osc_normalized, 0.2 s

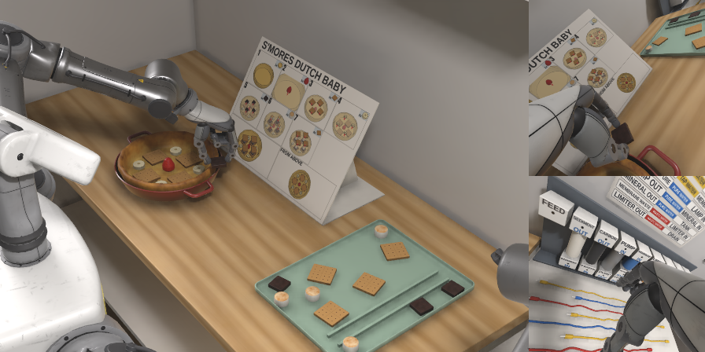R 713 -409 238, 0 0 -100, 97 -26 0, 104, tips 9 -10 133, 25 112 135, 7 113 135, -11 113 131. L 591 519 103, 0 -1 -100, -95 30 0, 17, tips 15 -27 134, 17 -74 135, 7 -47 76, -11 -44 68. Base. Camera -81 -942 1163, 39 72 -57, 87 -48 -1

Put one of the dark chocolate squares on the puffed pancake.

[0.000, 0.000, 0.000, 0.000, 0.000, 0.000, -1.00, 0.000, 0.000, 0.000, 0.000, 0.000, 0.000, 0.000, 0.000, 0.000, 0.000, 0.000, 0.000, -0.109, 0.272, -0.003, 0.013, 0.004, 0.177, 0.96, 0.000, 0.000, 0.000, 0.000, 0.000, 0.000, 0.000, 0.000, 0.000, 0.000, 0.000, 0.000, 0.000, 0.000, 0.000]
